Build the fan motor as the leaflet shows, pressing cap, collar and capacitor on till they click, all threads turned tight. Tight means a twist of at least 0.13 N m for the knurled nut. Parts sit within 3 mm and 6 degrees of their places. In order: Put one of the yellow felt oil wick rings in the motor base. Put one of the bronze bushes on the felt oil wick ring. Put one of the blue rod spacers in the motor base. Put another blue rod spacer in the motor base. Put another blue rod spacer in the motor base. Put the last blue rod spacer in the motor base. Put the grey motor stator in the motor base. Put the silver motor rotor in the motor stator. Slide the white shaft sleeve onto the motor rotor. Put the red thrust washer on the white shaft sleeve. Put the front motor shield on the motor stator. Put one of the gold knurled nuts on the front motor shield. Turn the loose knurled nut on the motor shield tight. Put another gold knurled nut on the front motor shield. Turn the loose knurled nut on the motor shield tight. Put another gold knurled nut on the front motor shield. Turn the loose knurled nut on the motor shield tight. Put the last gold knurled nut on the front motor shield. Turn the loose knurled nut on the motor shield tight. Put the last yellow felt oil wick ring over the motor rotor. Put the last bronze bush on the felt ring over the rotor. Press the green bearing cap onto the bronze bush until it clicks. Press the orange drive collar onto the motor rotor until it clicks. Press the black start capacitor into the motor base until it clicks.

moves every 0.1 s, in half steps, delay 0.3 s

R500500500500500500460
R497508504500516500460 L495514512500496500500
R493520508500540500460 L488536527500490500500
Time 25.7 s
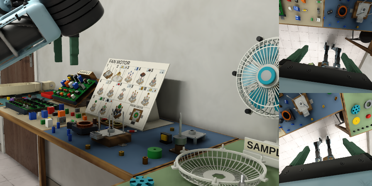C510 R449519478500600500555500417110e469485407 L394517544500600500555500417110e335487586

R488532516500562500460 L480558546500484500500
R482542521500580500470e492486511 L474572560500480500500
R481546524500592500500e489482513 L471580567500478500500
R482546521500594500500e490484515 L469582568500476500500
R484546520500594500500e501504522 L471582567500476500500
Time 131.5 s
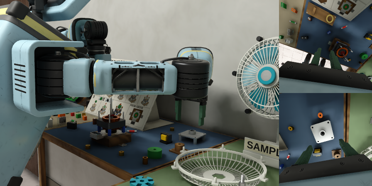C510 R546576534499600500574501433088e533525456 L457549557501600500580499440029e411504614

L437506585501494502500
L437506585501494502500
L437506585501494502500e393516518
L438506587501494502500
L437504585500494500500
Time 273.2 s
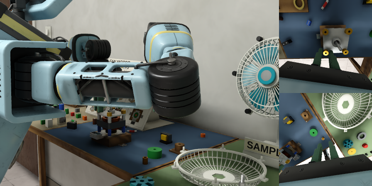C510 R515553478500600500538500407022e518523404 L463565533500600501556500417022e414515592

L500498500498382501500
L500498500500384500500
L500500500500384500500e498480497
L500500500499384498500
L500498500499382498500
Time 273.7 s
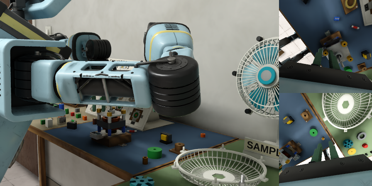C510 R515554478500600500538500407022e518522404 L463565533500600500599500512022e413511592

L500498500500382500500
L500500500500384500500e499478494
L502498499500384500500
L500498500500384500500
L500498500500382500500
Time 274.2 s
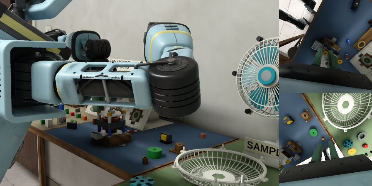C510 R515553478500600500538500407022e518523404 L463565533500600500534500594022e413506591

L500500500500382500500e496472493
L500500500499384498500
L500500500499384498500
L500500500498384501500
L500498500498384501500
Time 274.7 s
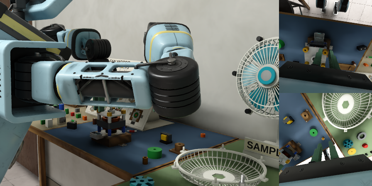C510 R515553478500600500538500407022e518523404 L463565533500600500432500573022e412500589

L502498499500388500500e497468486
L500500500500414500500
L500500500500442500500
L499500498500458500500e495456475
L499500498500462500500e488400433
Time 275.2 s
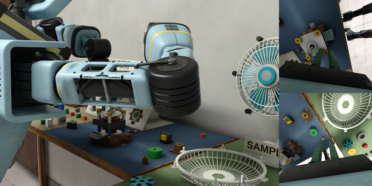C510 R515554478500600500538500407022e518523404 L463565533500600500403500475022e411493587

L499498498500462500500e483380404
L501496502500466500478e487410414
L501498502499480498500
L500500500
L500500500500500500500
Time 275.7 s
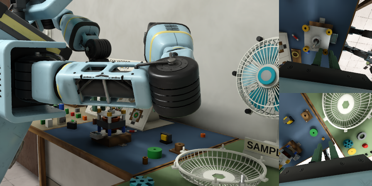C510 R515554478500600500538500407022e518523404 L463565533500600500424500435022e409475574

hold
hold
L500500500500550500500
L500500500501598502500e506544552
L500500500501616502500e508564564
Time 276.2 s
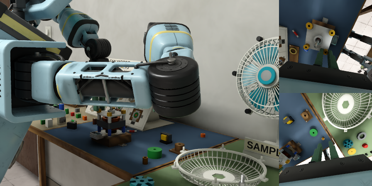C510 R515554477500600500538500407022e518523404 L463565533500600500430500428016e408470568

L500500500500616500500e508568560
L500500500500616500500
L501500502500616500500
L501500502500616500500
L501500502501616502500
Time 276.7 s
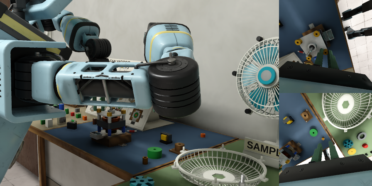C510 R515554478500600500538500407022e518523404 L463565533500600500400500500016e410481580

L500500500501616502500
L500500500500616500500
L500500500502616499500e501522511
L501502502502616499500
L501502502500618500500
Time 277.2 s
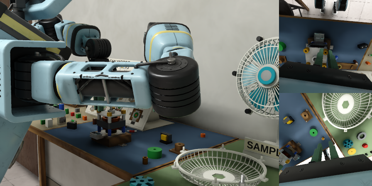C510 R515554477500600500538500407022e518523404 L463565533500600500454500589016e411492586

L500502500500618500500
L500502500500616500500e505520504
L498502501503616501500
L498502501503618501500
L498502501500618500500
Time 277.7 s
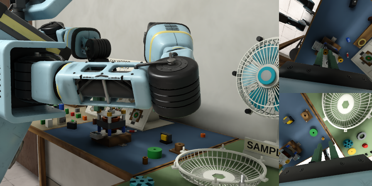C510 R515553477500600500538500407022e518523404 L463565533500600500558500581016e412500589

L498502501500618500500
L498502501500616500500e500514504
L498502501501616502500
L498502501501618502500
L498502501501618502500
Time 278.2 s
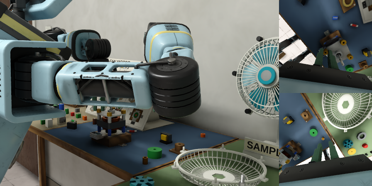C510 R515554477500600500538500407022e518523404 L463565533500600500599500485016e413506591

L498502501501616502500
L498502501503616501500e501510502
L498502501502618499500
L498502501503618501500
L498502501501608502510
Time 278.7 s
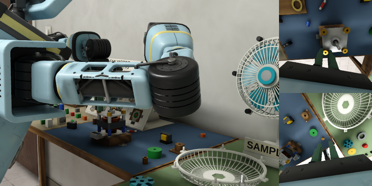C510 R515554477500600500538500407022e518523404 L463565533500600500532500405016e413511592

L498502501501568502506
hold
L500500500500504500500
hold
hold
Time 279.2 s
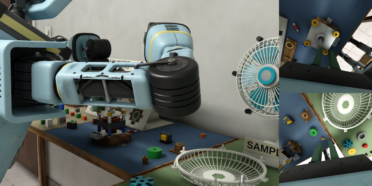C510 R515554478500600500538500407022e518523404 L463565533500600500442500418022e414514592

L500500500500452500500e501490497
L500500500500402500500
L500500500500384500500
L500500500500384500500e496484500
L500500500500382500500
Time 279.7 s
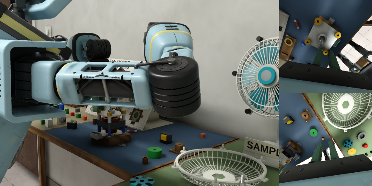C510 R515553478500600500538500407022e518523404 L463565534500600500462500408022e414513592

L500500500500382500500e500482496
L502500499499384498500
L500500500499384498500e498482497
L500500500500382500500
L500500500500382500500e499478494
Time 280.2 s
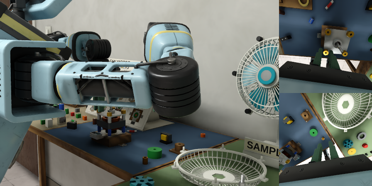C510 R515553478500600500538500407022e518523404 L463565533500600500565500424022e413509591

L500500500500384500500
L500498500499384498500
L500498500499384498500e495476496
L500500500499384498500
L500500500498382501500
